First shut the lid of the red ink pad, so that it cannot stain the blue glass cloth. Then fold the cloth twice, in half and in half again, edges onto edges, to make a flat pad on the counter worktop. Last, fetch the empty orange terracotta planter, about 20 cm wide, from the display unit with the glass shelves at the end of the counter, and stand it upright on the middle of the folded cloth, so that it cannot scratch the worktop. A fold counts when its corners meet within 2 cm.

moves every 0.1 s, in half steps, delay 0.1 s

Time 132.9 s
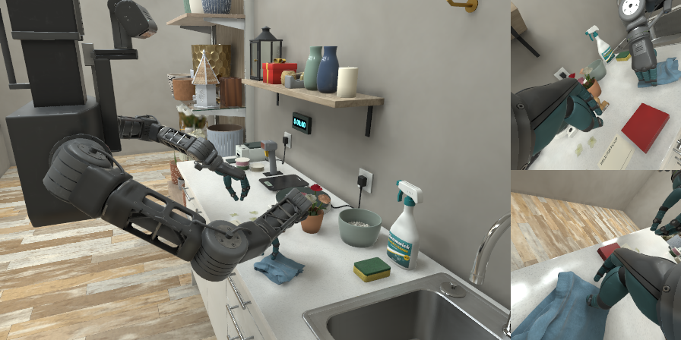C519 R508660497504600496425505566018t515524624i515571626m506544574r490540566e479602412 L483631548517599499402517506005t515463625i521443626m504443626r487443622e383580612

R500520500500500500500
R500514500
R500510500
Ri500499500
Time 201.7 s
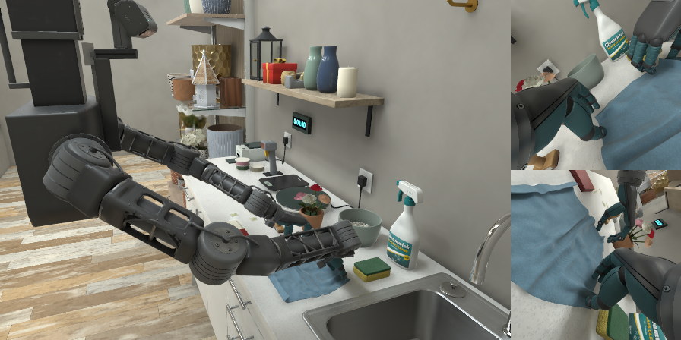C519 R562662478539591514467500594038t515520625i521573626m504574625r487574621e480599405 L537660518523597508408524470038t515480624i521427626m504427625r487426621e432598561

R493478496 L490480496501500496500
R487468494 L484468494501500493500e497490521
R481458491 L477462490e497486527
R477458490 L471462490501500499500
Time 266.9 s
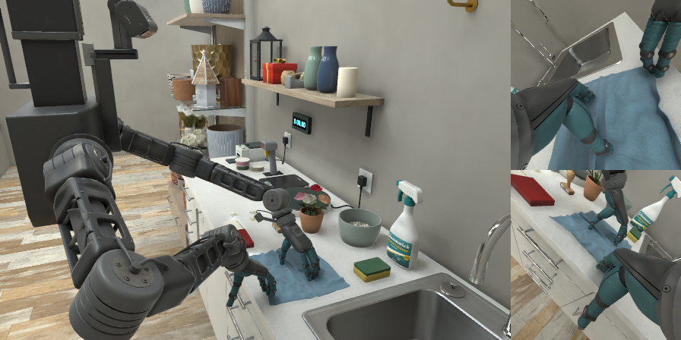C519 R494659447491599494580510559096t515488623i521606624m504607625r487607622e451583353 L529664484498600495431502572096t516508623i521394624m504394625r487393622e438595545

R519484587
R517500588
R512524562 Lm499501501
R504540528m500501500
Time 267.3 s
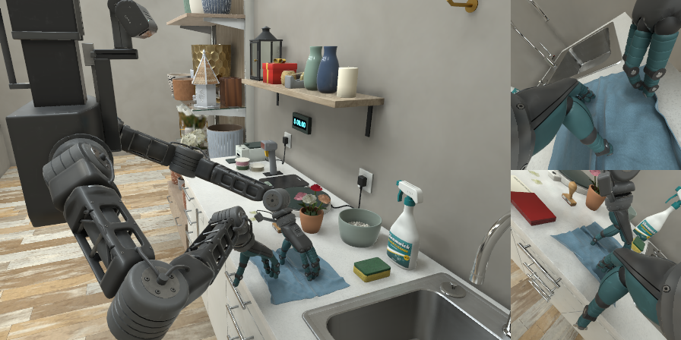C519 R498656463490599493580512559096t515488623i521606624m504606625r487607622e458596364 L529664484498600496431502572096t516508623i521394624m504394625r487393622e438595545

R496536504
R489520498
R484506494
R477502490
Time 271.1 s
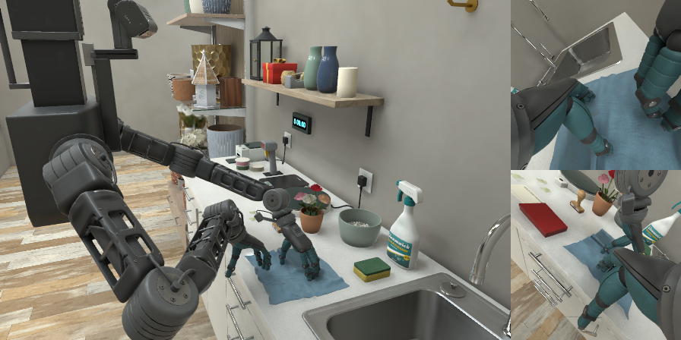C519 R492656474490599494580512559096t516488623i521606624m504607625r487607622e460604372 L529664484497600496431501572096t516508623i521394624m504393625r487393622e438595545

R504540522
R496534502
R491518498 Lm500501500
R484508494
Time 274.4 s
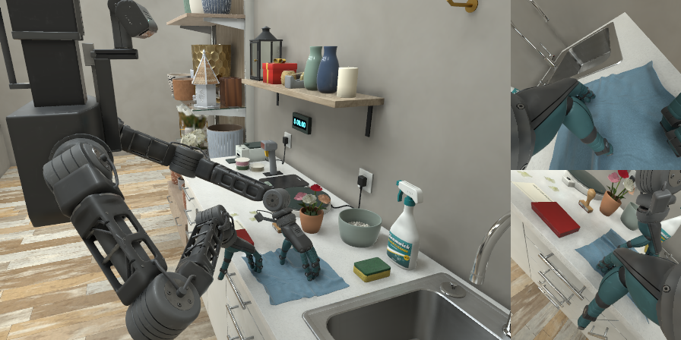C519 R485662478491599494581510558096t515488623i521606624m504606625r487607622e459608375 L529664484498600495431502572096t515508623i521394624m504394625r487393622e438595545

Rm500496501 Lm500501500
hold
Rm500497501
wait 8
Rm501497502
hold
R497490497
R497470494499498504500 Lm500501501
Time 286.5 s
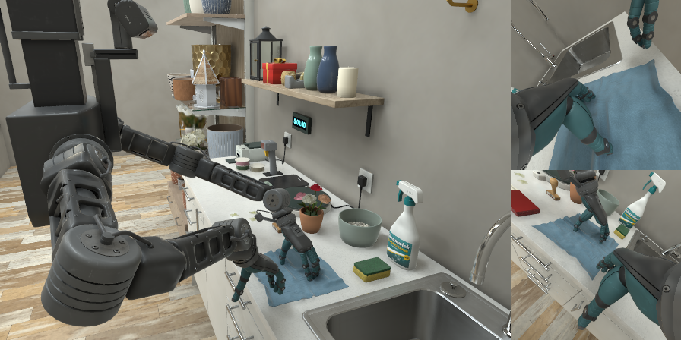C519 R499649438486599500583511555096t515488623i521606624m504606625r487607622e446570347 L529664484497600496431501572096t516508623i521394624m504394625r487393622e438595545

hold
hold
hold
Lt501500500
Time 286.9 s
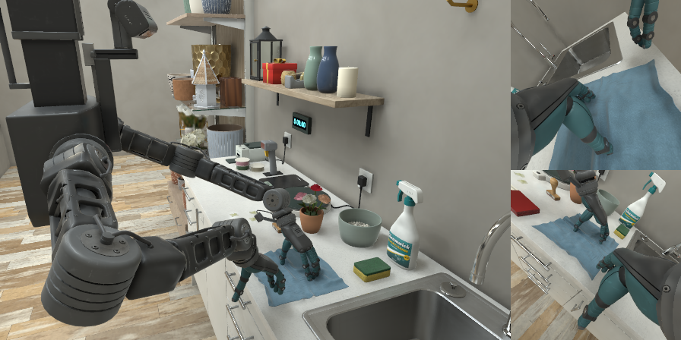C519 R499649438486599500583511555096t515488623i521606624m504606625r487607622e446570347 L529664484497600496431501572096t516507624i521394624m504394625r487393622e438595545

Lt500501499
hold
hold
Lt500499500
Lm500502501
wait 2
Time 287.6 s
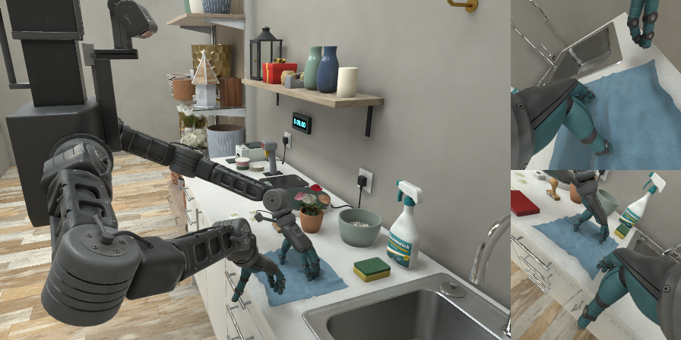C519 R499649438486599500583511555096t515488623i521606624m504606625r487607622e446570347 L529664484498600496431502572096t516508623i521394624m504394625r487393622e438595545

hold
Lm500502501
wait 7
Lm499501500
hold
R497500503 L496502502t500486503i500508501m500509500r500509500
R498500511499496499500 L496482502t500482502i500512501m500513500r500512500
R497500524496492499500 L499462504i500514500m500513500r500511500
R496500534496490499500 L505454515501494501500i500512500m500512500r500511500
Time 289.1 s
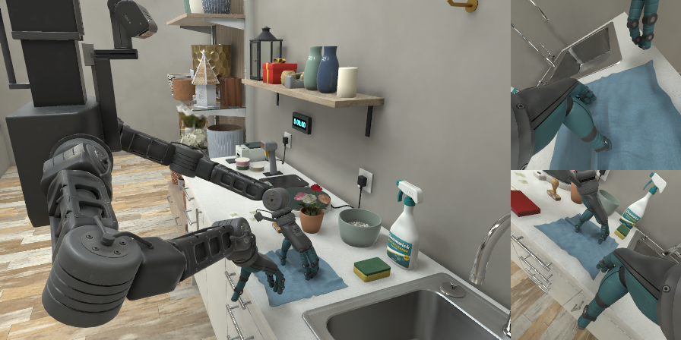C519 R498650439486599500582511556096t515488623i521606624m504606625r487607622e447571348 L529663484497600496431501572081t516498625i521402625m504401625r487401622e438595546

R496498540496488499500 L507460525501486501500t499494499i500513500m500512500r500511500
R495500541496488499500 L504474525503478503500t499494499i500513500m500512500r500511500
R495500541496488499500 L504486522504474504500t500493500i500511500m500512500r500511500e501478523
R495500541496486499500 L507490522503472503500t500495500i500504500m500502500r500508500
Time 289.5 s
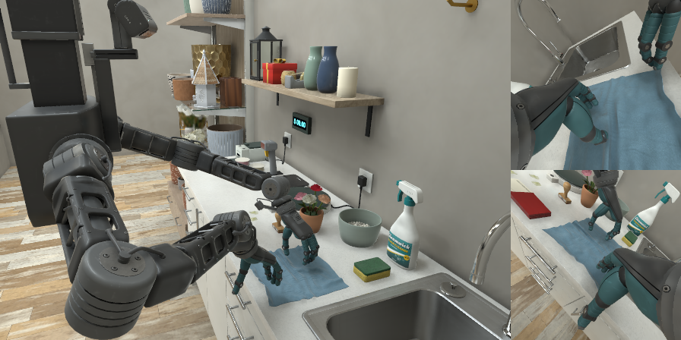C519 R498649447487599495578513562096t515488623i521606624m504606625r487607622e450580351 L530655489496600497424499566054t515487624i521419625m504417625r487414622e438591552

R495500541496486499500 L507490525503472503500t500502500i500501500m500501500r500503500
R494502543496488499500 L504494528504472504500t500498500i500503500m500502500r500504500
R492502541496488499500 L506496529506472503500t501486498i500510499m500507499
R492504541496488499500 L507496528504472501500t500499500i500501500m500501500
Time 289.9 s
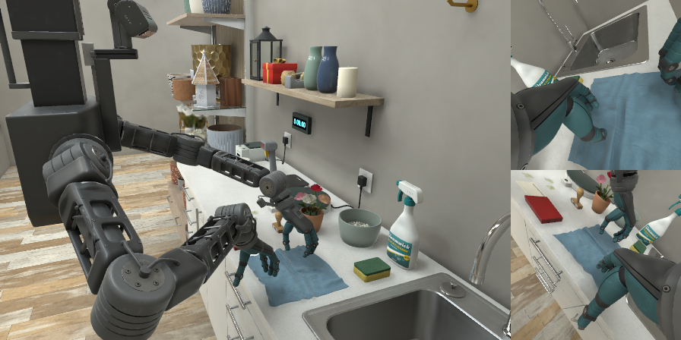C519 R497650456489599491571514569096t515488623i521606624m504606625r487607622e455588357 L531653494494600499413495548047t515484624i521424625m504421625r487422622e439587555

R492504541496488499500 L507496528503472503500t500501500m500501500
R491506540497488500500 L506498527503472503500
R491506540499488501500 L506502527503472503500
R491508540499488501500 L506504527503472503500t500501500
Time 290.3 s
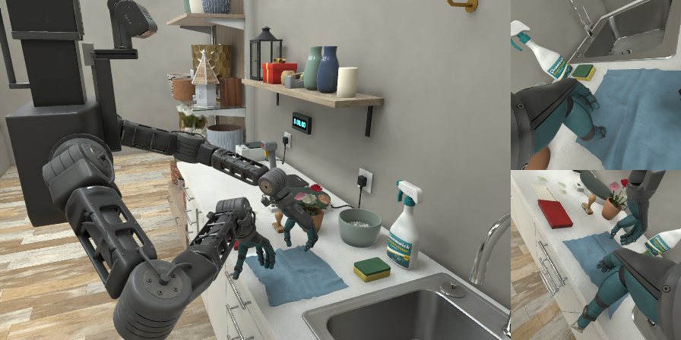C519 R495650464490599487565516574096t515488623i521606624m504606625r487607622e459596365 L532652500492600501405493529041t515481624i521425625m504424625r487424622e439586557

R491508540499488501500 L506506529502470504500
R491508540499488501500 L506508529500470503500e503494500
R489508539499488501500 L506512527500472503500
R489508539499490501500 L506512527500472503500
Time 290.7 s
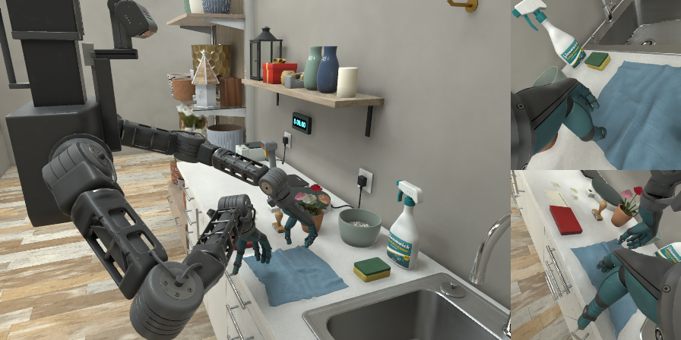C519 R493652473490598485558518580096t515488623i521606624m504606625r487607622e462601372 L533653506490600500401490507042t515481624i521425625m504425625r487424622e439585557

R491508537497490500500 L505512524500472503500
R491508537497488500500 L504512522500474503500
R492508533499490501500 L502512521500476503500
R494506527499492501500 L502510515500480503500
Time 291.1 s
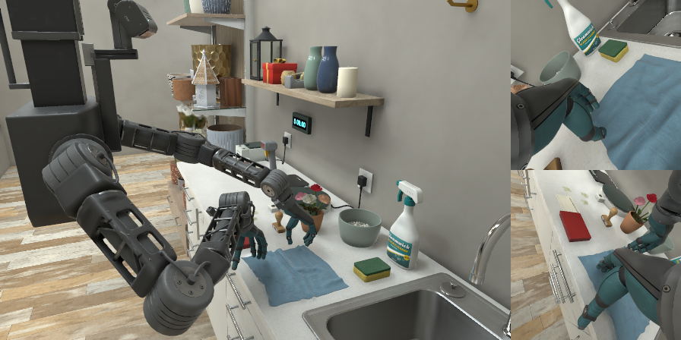C519 R491654481491598482551520584096t516488623i521606624m504606625r487607622e465605380 L535656511488599498402488487042t515481624i521425625m504425625r487424622e439586556

R495504517 L502508510500486503500
R498502509500498500500 L502504504
hold
R500500500
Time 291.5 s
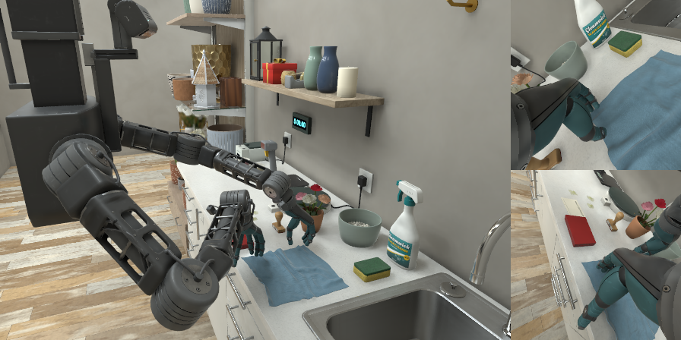C519 R490655485491598481547521586096t516488623i521606624m504606625r487607622e467607384 L535657514487599496404486477042t515481624i521425625m504425625r487424622e440586554

hold
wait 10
R493510505 L499510501501500499500
R486520509501498501500 L499520501
R485524511 L499524501501500499500
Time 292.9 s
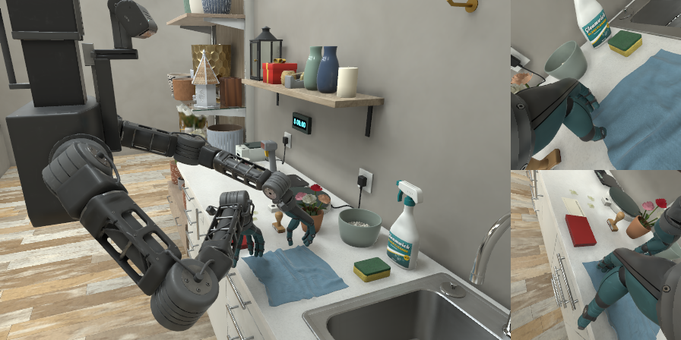C519 R489656486491598482547521586096t516488623i521606624m504606625r487607622e466608384 L535659514487599497404487477042t515481624i521425625m504425625r487424622e439586554

R492522506 L501518501
R497514503 L503510500
hold
R500500500
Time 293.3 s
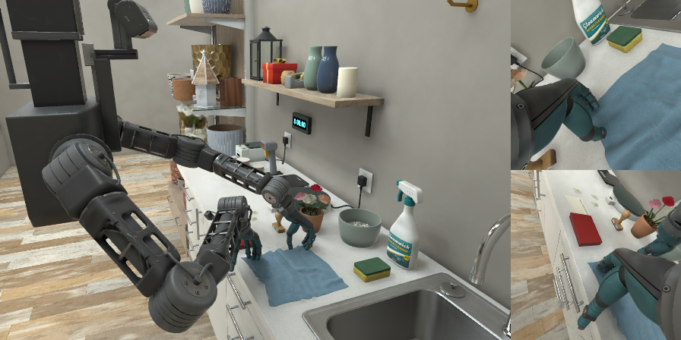C519 R488660487490598482546520586096t516488623i521606624m504606625r487607622e465610385 L535662514488599497403488477042t515481624i521425625m504425625r487424622e439588552

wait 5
L500502500
R500502500
R500504500 L499504499
R499506499 L499504499
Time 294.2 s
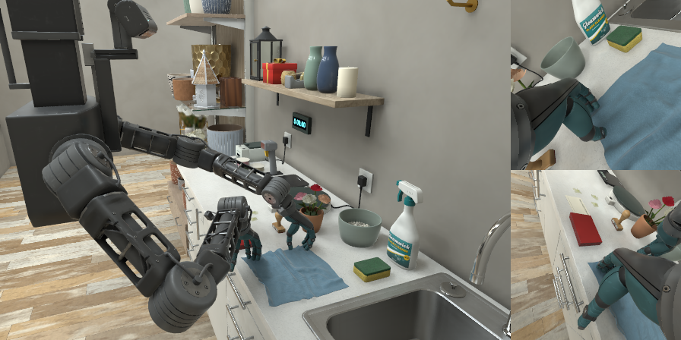C519 R488660487490598482546520586096t515488623i521606624m504606625r487607622e465610385 L535662514488599497403488477042t515481624i521425625m504425625r487424622e439588552

L500504500
hold
hold
Rm501501500
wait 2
R500502500 L499502501
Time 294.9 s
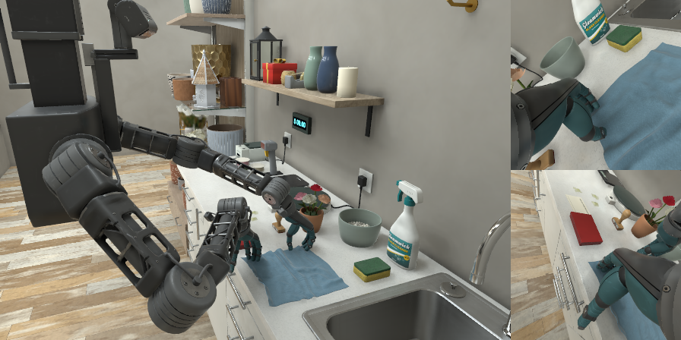C519 R488661487490598482546520586096t516488623i521606624m504606625r487607622e465610385 L535663514488599497403488477041t515481624i521425625m504425625r487424622e439589552

R500504500
L497504500
R499504499 Li500499501m500500501
L499504499500500500500
hold
R499504499m499501500
L497504500
Li500498500m500499500
Rm499501501
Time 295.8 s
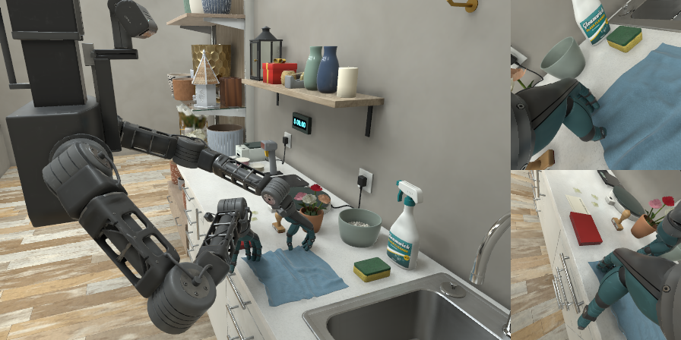C519 R488661487491598483546519587096t516488623i521606624m504606625r487607622e465610385 L535663514489599497403488477041t515481624i521426626m504425625r487424622e439589552

Li500498500
R497504497 L500504500i500498500m500499500
R493506496 L506504503
R491504495 L507504504
R488504495m500501500 L509504505i500497500
R488504495 L509506505
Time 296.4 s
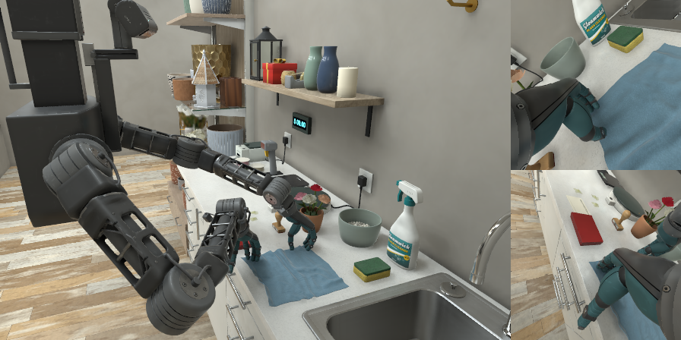C519 R487661486491598483546519586096t516488623i521606624m503608626r487607622e464610384 L537663515489599497403488477041t515481624i521426625m504425625r487424622e439589551

R491504495m501499500 L507506504
R493504496 L504504501
Rm501497500 L501504501
Rm501497500 Li500496501m500498501
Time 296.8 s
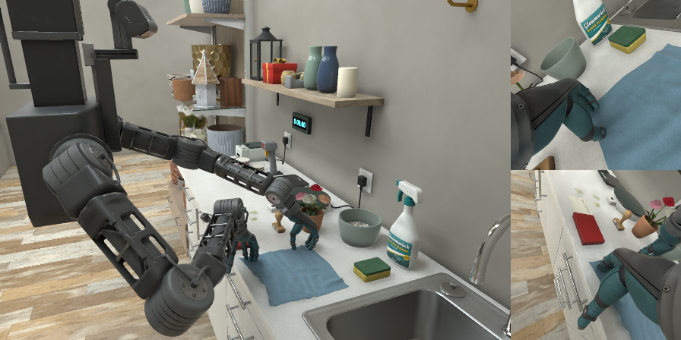C519 R485661486491598483546519586096t516488623i521606624m503608625r487607622e464610383 L538663515489599497403488477041t515481624i521426625m504425625r487424622e440589549

hold
Rm501498501
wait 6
Lm500498500
hold
hold
hold
Li501497500
hold
hold
Lm500500501
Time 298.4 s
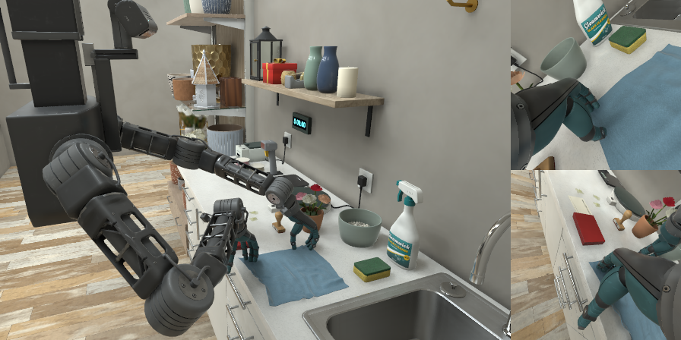C519 R485661486491598483546520586096t515488623i521606624m504607625r487607622e464610383 L539663515489599497403489477042t515481624i522424625m504424625r487424622e440589549

hold
Rm501498500
Li500498500
hold
R499502499t500508501i500494501m500493500r500495500
R499488499t500516501i500485501m500487500r500488500 L497500500
R499472499i500486501m500487501r500488500 L497492500i499499500
R508460494500504500500t500509501i500489500m499487500r500488500 L497482500
R519458485501508499500t500509501i500489500m499488500r500488500 L500474500i500502500
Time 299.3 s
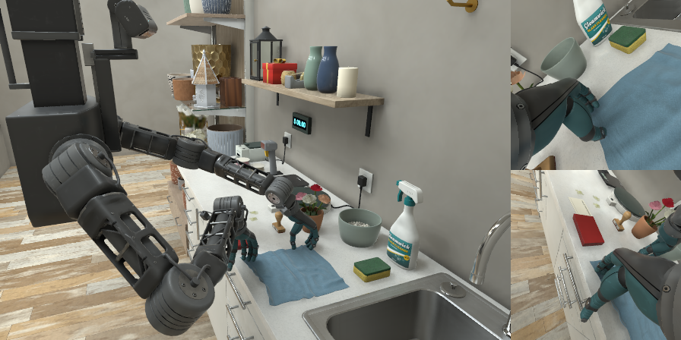C519 R485658485490598482546520586078t515500624i521592626m505595625r487596622e465609383 L538662515488599497403488477043t515481624i521423625m504424626r487424622e440588549

R534470474503514497500t499511499i500489500m500488500r500488500 L497474497m500501499
R545484465504518498500t499500498i500489500m500488500r500488500 L490476493
R549492461506522497500t500505499i500495500m500495500r500494500 L484482491500498497500
R550494462506522497500t500507500i500496500m500495500r500495500 L480488490501494496500
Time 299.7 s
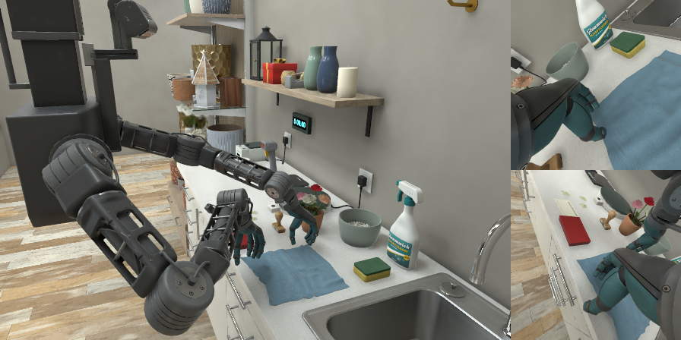C519 R491652481490598485555518582053t515511625i521579626m504580625r487582622e465605379 L537657515488599497403488477042t515481624i521425625m504425625r487424622e440587552

R550494462504522496500t501507499i500497499m500499499r500496500 L474494487501494496500
R552494461504520496500t500501500i500498500m500498500r500497500 L475496488501494496500
R550494462504520496500t500504500i500496500m500498500 L475498488501496496500
R551498465506522497500t501515498i500492499m500495500 L474498487503496497500e497494516
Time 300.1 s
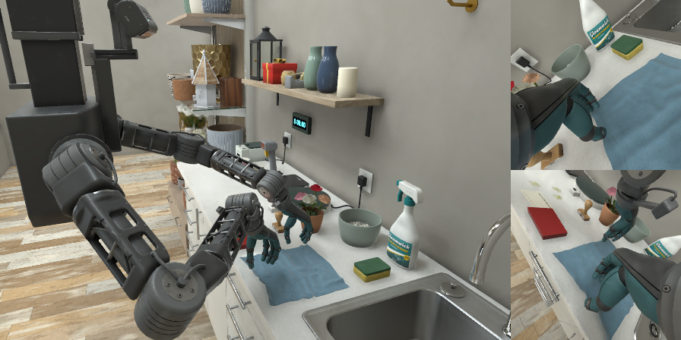C519 R502650472491599490567513573044t515516624i521575625m504576625r488576622e462602373 L532655512492600498404492473041t515481624i521425625m504425625r487424622e438587558

R552500472504522496500t500504500i500499500m500499500 L474498487501496499500
R553502480504522496500t500498500i500504500m500501500 L477496490500494497500
R553506486504522496500t499493501 L477496487501494496500
R553508489503520494500 L475496486
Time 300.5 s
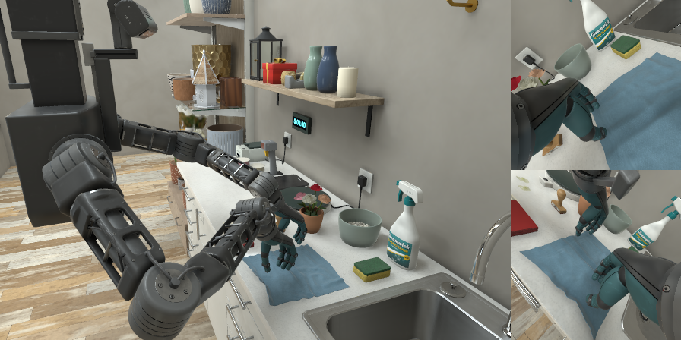C519 R514650466493600495579509561036t515522624i521572625m504574625r488576622e461600370 L527654510495600498405495469041t515481624i521425625m504425625r487424622e437586561

R556508489503520494500 L475498486501496499500
R555508490503522494500 L477498490501494496500
R552508490503522494500 L475498488
R549508490503520494500e508504512 L477498490500496497500
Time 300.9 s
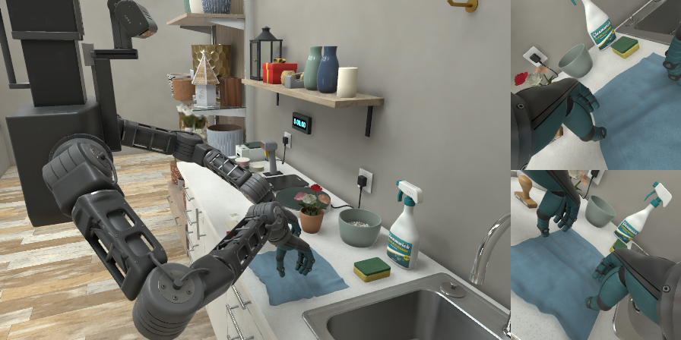C519 R525652464496600498587505548041t515519625i521575625m504575625r488576622e462602373 L522654507498600499406498466041t515481624i521425625m504425625r487424622e436587563

R541506491503516497500 L481498491501496499500
R529504491503512497500 L488498492501498499500
R514502496 L494500495
hold
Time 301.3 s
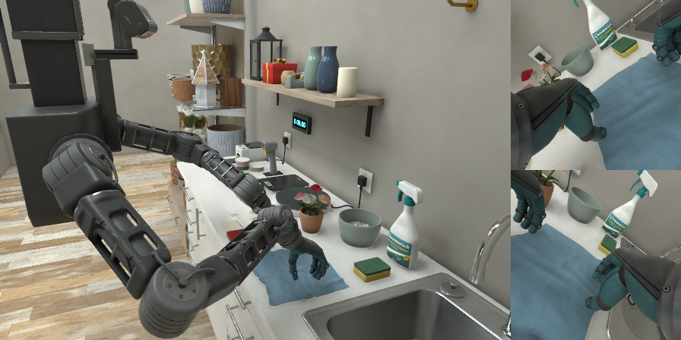C519 R534653462498600500593502537041t515519625i521575625m504575625r488576622e463603375 L518653505500600500407500464041t515481624i521425625m504425625r487424622e436587565

R501500501
hold
R500502500 L500502500
R497520497499502499500 L497518503
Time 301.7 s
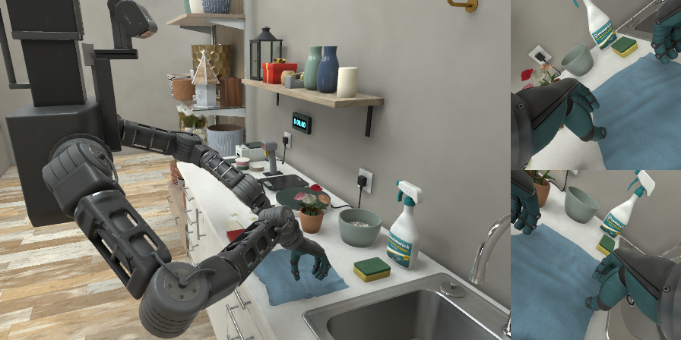C519 R535653462499600500593501537041t515519625i521575625m504575625r488576622e464603375 L518653505500600500407500464041t515481624i521425625m504425625r487424622e436588565

R495542493 L496538504e497510497
R497548494 L496544504
R500538497 L500536500
R501524499 L500526500
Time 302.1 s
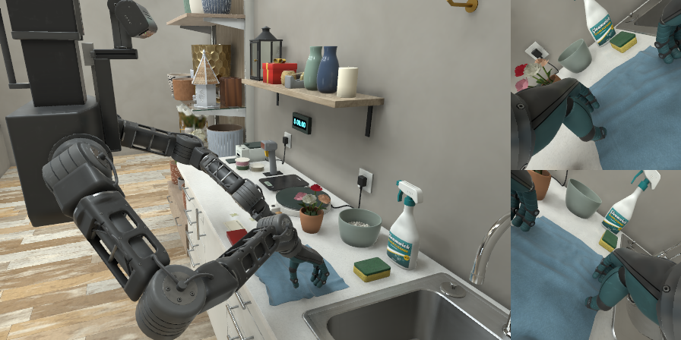C519 R534660461499600499593501536041t515519625i521575625m504575625r488576622e462605376 L517659506499600500407499464041t515481624i521425625m504425625r487424622e435589564

R500516500 L500516500
R500510503 L501510499
R499506504 L501506496
R497508503 L500504497
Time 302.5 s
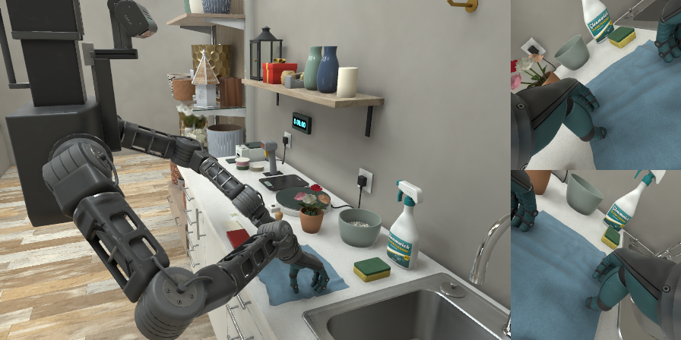C519 R534664461499600500593501536042t514518625i521575625m504575625r488576622e462606376 L517663506500600500407499464041t515481624i521425625m504425625r487424622e435591563

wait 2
Rt502502499
L497506500m500499501
Rt503503499
Rt502502500 L497508500t500500501i499500501
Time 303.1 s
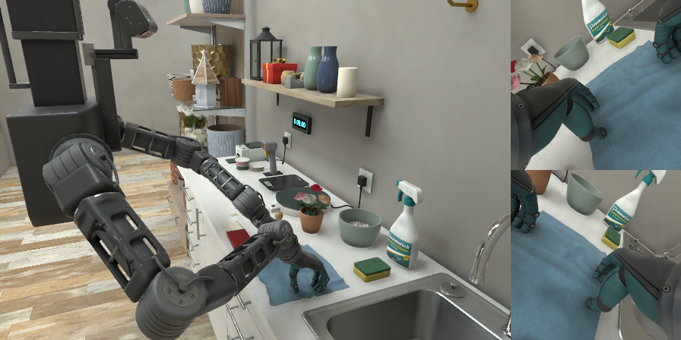C519 R535664461500600500593501536041t515519624i521575625m504575625r488576622e462607377 L518664505500600500407500464041t515482624i521425625m504426625r487424622e435592562

hold
Rt501501501m500501501
Ri501500501 Li500499500
Rt501500501
hold
Lt501499500i501498500
R496508499t500505500i500494500m500495500r500495500 Lt501493499i501505500m500504500r500506500
Ri500493500 Lm500505500
